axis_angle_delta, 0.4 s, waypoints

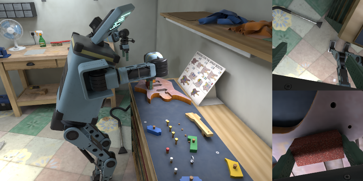R 453 51 73, 1 0 -100, 11 99 0, 79. L 373 415 191, 1 0 -100, -2 -100 0, 110. Base. Camera -53 -1164 711, 28 84 -46, 95 -32 -2

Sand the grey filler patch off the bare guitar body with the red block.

right position: -0.3 -5.5 -0.9; rotation: 0.04 0.54 0.84 0.2; gripper: 6.9
left position: 0.1 0.0 -0.1; rotation: -0.72 0.68 -0.14 0.1
base: 0.0 0.1 0.0
